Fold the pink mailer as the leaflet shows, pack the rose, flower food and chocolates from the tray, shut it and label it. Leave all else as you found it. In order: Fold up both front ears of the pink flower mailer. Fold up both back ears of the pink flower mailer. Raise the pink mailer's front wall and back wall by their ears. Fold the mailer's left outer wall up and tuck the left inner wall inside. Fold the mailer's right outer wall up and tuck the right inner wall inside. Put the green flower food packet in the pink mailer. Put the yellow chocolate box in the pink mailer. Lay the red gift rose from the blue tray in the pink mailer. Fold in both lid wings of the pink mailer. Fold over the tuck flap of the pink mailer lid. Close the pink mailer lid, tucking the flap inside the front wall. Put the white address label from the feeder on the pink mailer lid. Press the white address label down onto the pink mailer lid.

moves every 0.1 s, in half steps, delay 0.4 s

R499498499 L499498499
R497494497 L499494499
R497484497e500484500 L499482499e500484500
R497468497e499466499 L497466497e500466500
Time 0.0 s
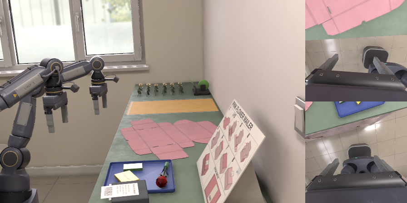C515 R404604569500600500483500401110e350578522 L430616661500600500483500401110e355579648

R499454499e500456500 L497452497e500454500
R499444499e503456506 L496444499e503456500
R499444499e503456506 L499444499e504456498
R496450499e503458503 L499450499e503458500
R496454499e501456499 L499452499e501456499
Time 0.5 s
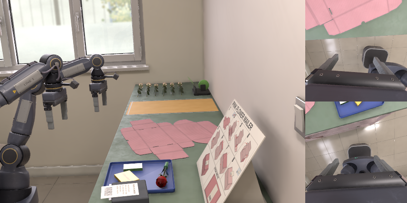C515 R404600569500600500483500401110e350575522 L430611661500600500483500401110e356576648

R497456497e501458499 L496456499e500458500
R499456499e500458500 L497456497e500458500
R499456499e500456500 L497454497e500456500
R499458499e500456500 L497456500e500456500
R497462497e498454496 L499462499e497456500
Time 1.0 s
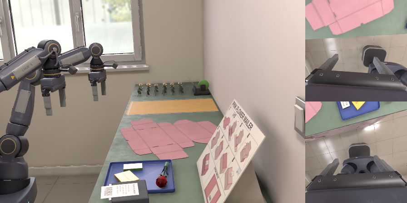C515 R404587569500600500483500401110e350563522 L430598662500600500483500401110e356564648

R497476497e497462492 L499476499e496464502
L497490497
hold
hold
hold
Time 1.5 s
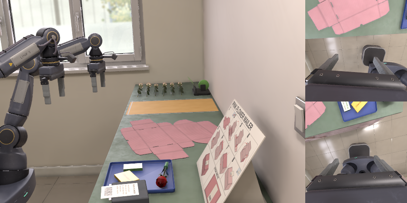C515 R404576569500600500483500401110e350552522 L430588661500600500483500401110e356553648

hold
B502501502
B507506507
R499498499 B516513516
B525521525
B533527533
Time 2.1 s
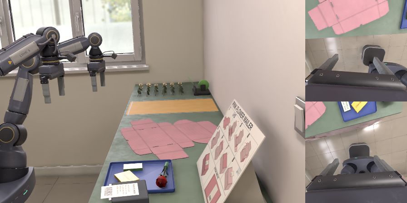C515 R404576569500600500483500401110e350550522 L429587662500600500483500401110e355550649

B539533540
B545539547
B550543551
B551544553
B553546555
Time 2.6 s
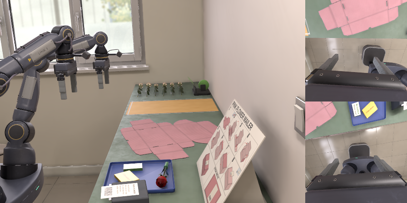C515 R419576586500600500493500400110e370550535 L436587681500600500493500400110e363550662

B551545554
B550543552
B545539547
B542535543
B535529536
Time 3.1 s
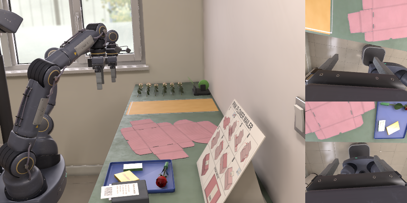C515 R441576622500600500510500400110e398550559 L442588719500600500510500400110e372550684

B527523528
B518515518
B510508509
hold
hold
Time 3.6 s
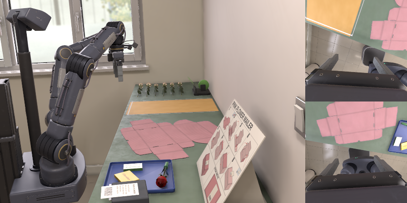C515 R456576660500600499526499403110e427549594 L441588755500600499526500403110e379550712

hold
hold
hold
R501500496
R505504491
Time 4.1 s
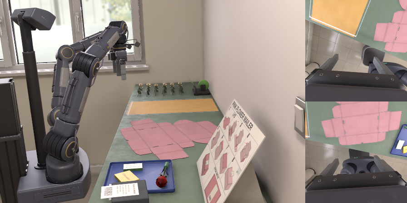C515 R457576663500600500527500404110e429549597 L441587758500600500527500404110e379550714

R514510488
R525518482501502501500
R536526476500502503500e523506478
R544534467500502503500e530508470
R548542463500502503500e530508465
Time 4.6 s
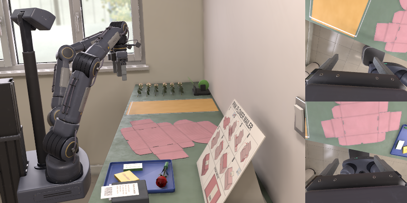C515 R459577662500600499527500404110e430550597 L441587758500600500527500404110e379550715

R553548454503502503500e527508456
R554554447503502503500e526510451
R554558438501502501500e523512445
R550560434e519510444
R548564430e516510441
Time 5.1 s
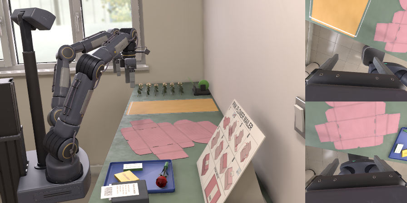C515 R469586656497600500526500403110e435551591 L441587758500600500527500404110e379550715

R542566425503500500500e510512439
R535568421e504512436
R528568420501500499500e499510436
R519564423e495508444
R512562424500498497500e489508447
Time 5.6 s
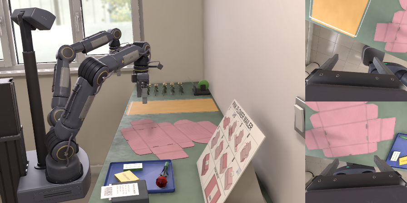C515 R482601640496600501525502403110e440553577 L441587758500600500527500404110e379550715

R506558429500498497500e487508450
R500552435498498496500e484506455
R495550441497498497500e483504462
R492544447499496499500e482504470
R490538452499496499500e482502472
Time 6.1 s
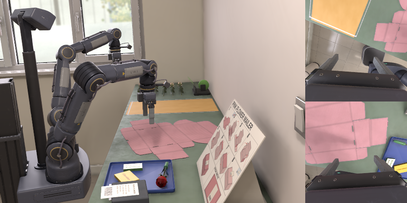C515 R488619620497600502526503403110e439556561 L441587758500600500527500404110e379550715

R488532459e483502477
R490524466499498499500e487500482
R492518476e490502488
R494512486e494502492
R494506492
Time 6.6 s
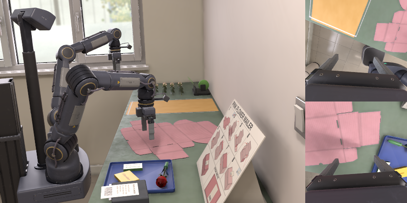C515 R487632605499600501528501404110e433557550 L441587758500600500527500404110e379550715

hold
R499498499
hold
hold
hold
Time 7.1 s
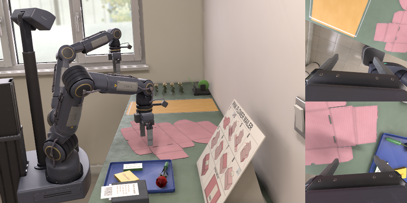C515 R486635602500600500529500404110e431557549 L441587758500600500527500404110e379551715

hold
hold
R496498499
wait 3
L500500497
L504508493
L516522482500498500500
L528542469500498503500
L539560455500496503500e503504508
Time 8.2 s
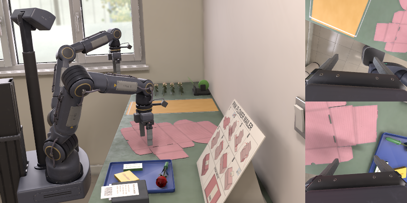C515 R485634602500600500529500404110e431557549 L441587758500600500527500404110e379551715

L544576437500496503500e500504511
L543584420500496503500e502504510
L541592402501498501500e503504508
L534594392e503506508
L521588389e503504508
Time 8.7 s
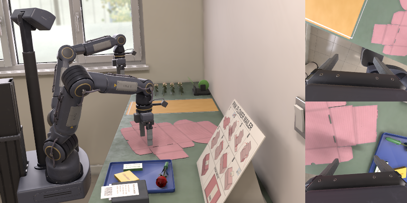C515 R485634602500600500529500404110e431557549 L449600749498600500530501405110e380551716

L511582388500500497500e503504508
L500572394498502496500e500504508
L492562405498502496500e500504508
L487546423498502496500e500504506
L486532444e502502504
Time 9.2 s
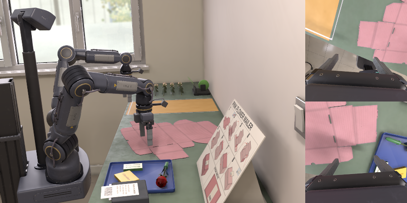C515 R485634602500600500529500404110e431556549 L456623722497600501531502405110e381552718

L492516471e500502503
L495506487
hold
hold
hold
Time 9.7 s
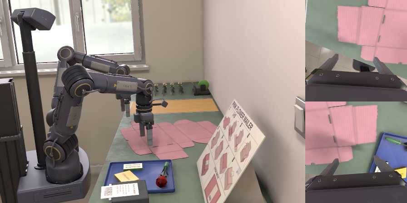C515 R485634602500600500529500404110e431556549 L454634705500600501530501404110e381553719

hold
hold
L497496500
hold
L497498500
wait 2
R499514499499500499460 L497514500499500499460
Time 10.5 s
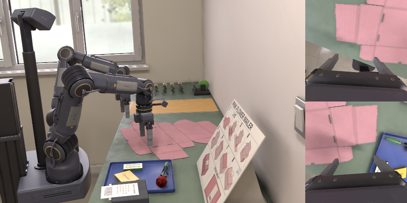C515 R485634602500600500529500404110e431557549 L454634704500600500530500404110e381553719

R499530499499500499460 L497530500499500499460
R499544499500500500460 L497544500500500500460
R499548501 L499548499500500500460
R497544500 L499544499500502500460
R497532500500498500460 L497532500500500500460
R499516499500500500460 L499516499500500500460
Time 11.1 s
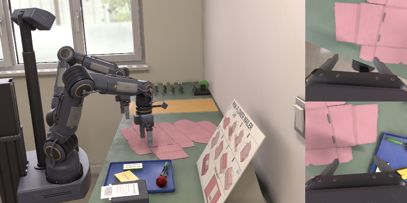C515 R485637601500600500529500404110e432557549 L454637705500600500530500404108e381553719

R499504499501500499460 L499504499501500499460
R499498499501500499460 L499498499501500499465
R497498500500500500460 L497498500500500500500
R499498501500500500460
R500498500500500500469
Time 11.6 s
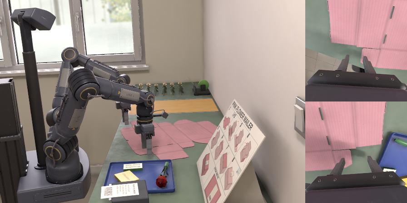C515 R485647602499600500529500404070e436559548 L454647704500600500529500404036e385555721

R499498499
hold
hold
hold
hold
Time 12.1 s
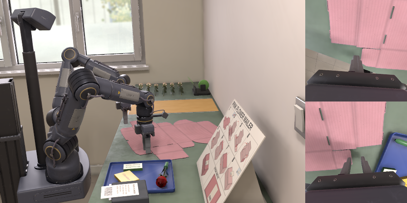C515 R485647602500600500529500404030e436559548 L454647704500600500529500404000e385555721

hold
R497514500499500499500 L500514497
R496528502 L501528493
R496530504 L501530493
R497518503 L500518494
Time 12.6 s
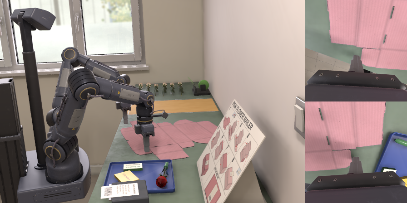C515 R485647602500600500529500404000e436559548 L454647704500600500529500404000e385555721

R496506504 L500506494
R495500509 L501500490
R496496510 L501496490
R497492506 L500492494
R497484503 L498484496
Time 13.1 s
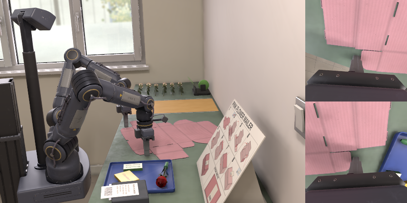C515 R485652602500600500529499404000e439561548 L454652703500600500529500404000e388556723

R496472504e494496497 L500474494
R495462512e492494500 L502462489
R494458516e489492503 L504456484
R494464516 L504464484
hold
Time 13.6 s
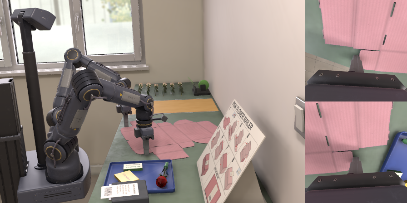C515 R485650603500600499529499404000e438560549 L455650702500600500529500404000e388556722

R502516489 L496516510
R506542473 L490542526
R505548477 L491548522
R500534494 L496534504
R497516506 L500516494
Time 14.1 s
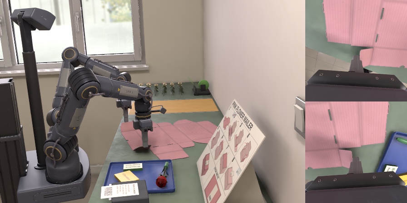C515 R484643606500600499529499404000e436559549 L455643700500600500529500404000e386555720

R495500509 L501500490
R496486510 L501486490
R495474512 L502474489
R494462516 L504462484
R491456522 L505456477
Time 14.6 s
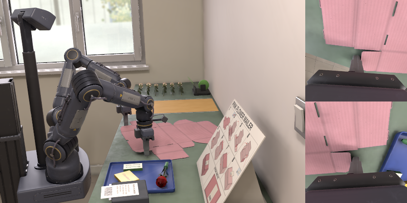C515 R485652603500600500529500404000e439561548 L454652703500600500529500404000e388556722

R488456530 L509456467
R486458542 L511458459e508500497
R482462552 L515462448
R480472557e523506519 L516472444
R478492562e536512523 L519490436
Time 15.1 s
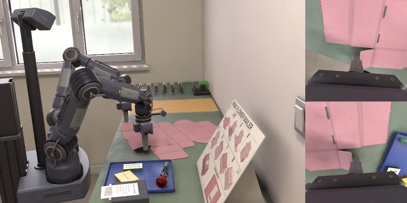C515 R484645606500600499529499404000e437559550 L455645699500600500529500404000e387555720

R480510563 L519512436
R481530556 L516530444
R485542543 L511542456
R488550527 L504550472
R493550513 L502550486
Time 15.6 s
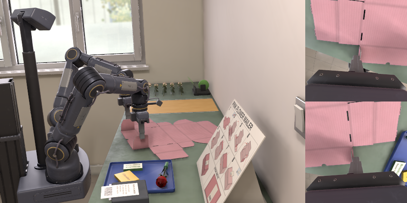C515 R480638619500600499529499404000e441559554 L459638686500600500529500404000e393555719

R496534504 L500532494
L499512499
hold
hold
R501478493 L496478507
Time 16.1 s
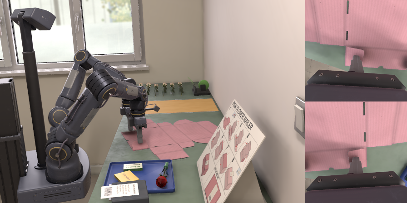C515 R477649629500600499529499404000e450563561 L462649676500600500529500404000e404559717

R506452484 L496452516
R524434471e475488477 L504434537
R548434463 L519434559
R578454463 L544452576
R599478472 L564478581e525526523
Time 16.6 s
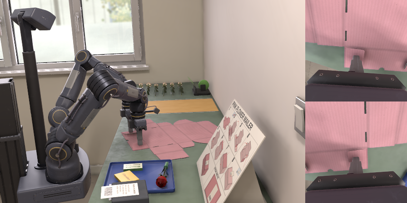C515 R477647629500600500529500404000e448562560 L462647677500600500529500404000e402558717

R610504479 L577506579e549538526
R608522483 L580522576e558544523
R606530486 L578530572e562546519
R606532486 L578532572e562552516
R604530487 L579530570e563556512
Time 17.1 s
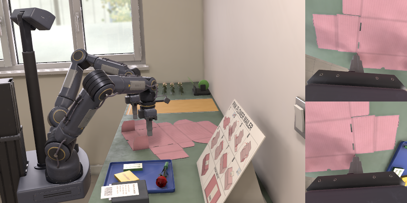C515 R492636621500600500529500404000e449564557 L471636691500600500529500404000e400559720

R600530486 L576530568
R580524490 L560524553
R553516492 L540516537
R525506496 L518506519
R507500498
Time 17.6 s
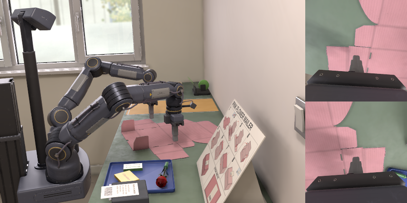C515 R523644617500600500529500404000e467580565 L494644712499600500529500404000e419574725

hold
L499498499
R499502501 L500500500
R499514504 L500514497
R499526507 L500526497
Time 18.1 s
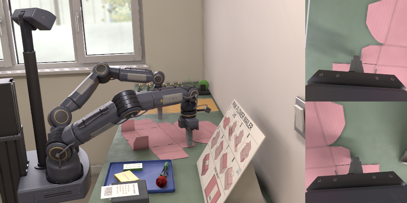C515 R533647616500600500529500404000e470584568 L501647719500600500529500404000e423579725

R500526506 L500526497
R499516504 L500516497
R496506504 L498506493
R495498509 L500500492
R495496509 L501496490
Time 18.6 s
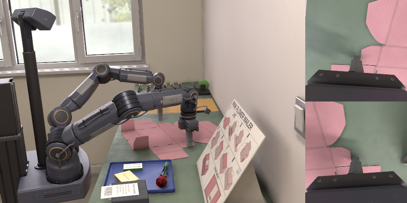C515 R533650616500600500529500404000e471585568 L501650718500600500529500404000e424580725

R497492506 L501492493
R497482503 L500482494
R496472504 L500472494
R495462509e499496507 L500462489
R493458513 L504458484
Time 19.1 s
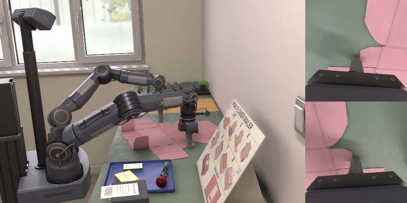C515 R532652618500600499529499404000e471586569 L502652717500600500529500404000e425580725

R494466516 L502464483
L501482490
R501514490 L495514509
R506542473 L491544527
R505548477 L492550523
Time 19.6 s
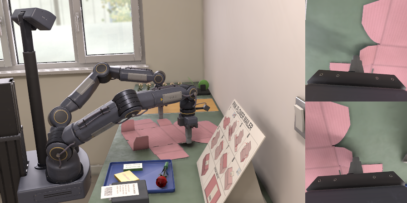C515 R532645619500600499529499404000e470584571 L502645715500600500529500404000e425578723

R500534494 L497534506
R496516504 L498514493e506510505
R495502509 L498500490e506508503
R495484509 L501486490
R495474509 L502474489
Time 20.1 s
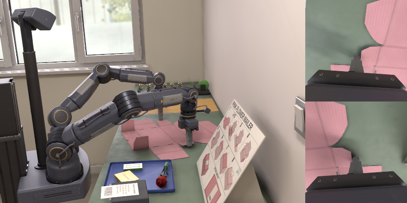C515 R533650617500600500529500404000e471585569 L502650718500600500529500404000e424579725

R495462514 L504462484
R491456522 L505456477
R487454532 L509454467
R485456540 L511456459
R482464549e504500534 L514464450
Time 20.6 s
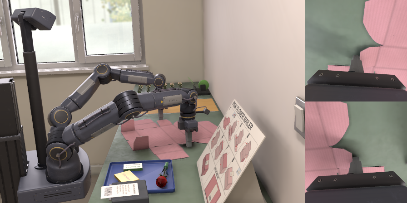C515 R532649619500600500529499404000e471584570 L502649716500600500529500404000e425579724

R480472557 L516472441
R478492562 L519492436
R479510565 L519510436
R480530557 L515530443
R485542543 L510542457
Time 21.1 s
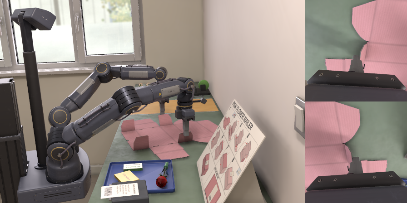C515 R529639628500600500529499404000e470582576 L505639707500600500529500404000e427577719

R490550526 L506552473
R493552513 L502550486
R497532503 L500532494e509518508
R497510500 L499510499
hold
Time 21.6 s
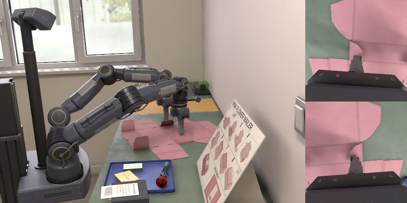C515 R525644643500600500529499404000e472585585 L510644692500600500529500404000e434580711

hold
R500478494 L496478504
R502454489e496494499 L495454512
R505440477e493488493 L491440522
R503444467501500499536e489484482 L490444529500500500536
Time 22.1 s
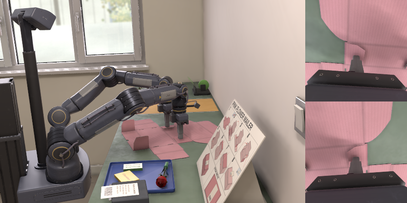C515 R524650644500600500529500404000e473586585 L510650691500600500529500404000e435582712

R484454458504500487500e474460446 L491454533499500507500
R458466454508500477500 L496462531496500513500
R432484453510500468500 L498472523495500514500
R418502459511500467500 L498480517496500510500
R412516465509500467500 L496490510499500507500
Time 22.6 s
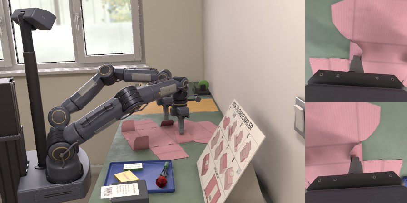C515 R525640640501600500529500404000e471583583 L509640695500600500529500404000e432579713

R414520470509500470500 L497496503
R428520477508498477500e429460465
R447514484506498484500e451474477
R473508491
hold
